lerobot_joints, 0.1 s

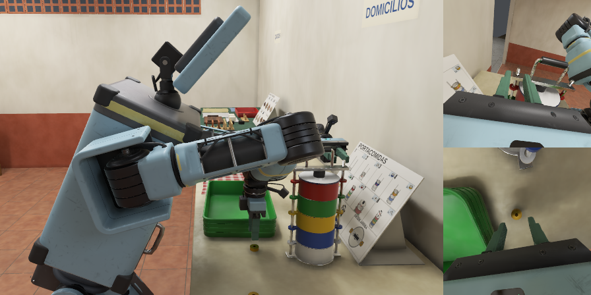R joints 131 3 -116 112 96 -62 103, 352 26 64, -1 0 -100, 0 -100 0, 46. L joints 94 30 -57 77 138 -54 -67, 598 21 292, 0 -100 -9, -100 0 0, 26. Torso joints 411. Base. Camera 189 -928 580, 7 97 -25, 100 -7 0
{"right_j1.pos": 131.1, "right_j2.pos": 3.3, "right_j3.pos": -116.0, "right_j4.pos": 111.6, "right_j5.pos": 96.5, "right_j6.pos": -61.5, "right_j7.pos": 102.8, "right_grip.pos": 42, "left_j1.pos": 93.8, "left_j2.pos": 29.7, "left_j3.pos": -57.3, "left_j4.pos": 77.5, "left_j5.pos": 137.8, "left_j6.pos": -54.5, "left_j7.pos": -67.2, "left_grip.pos": 24, "t1.pos": 411.0, "forward.pos": 0.0, "left.pos": 0.0, "turn_left.pos": 0.0}

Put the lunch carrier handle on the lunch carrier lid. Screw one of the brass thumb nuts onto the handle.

{"right_j1.pos": 129.5, "right_j2.pos": 2.9, "right_j3.pos": -117.3, "right_j4.pos": 110.7, "right_j5.pos": 94.7, "right_j6.pos": -60.7, "right_j7.pos": 103.0, "right_grip.pos": 42, "left_j1.pos": 94.1, "left_j2.pos": 28.9, "left_j3.pos": -57.6, "left_j4.pos": 77.7, "left_j5.pos": 137.2, "left_j6.pos": -53.6, "left_j7.pos": -66.5, "left_grip.pos": 24, "t1.pos": 411.0, "forward.pos": -0.1, "left.pos": 0.0, "turn_left.pos": 0.0}
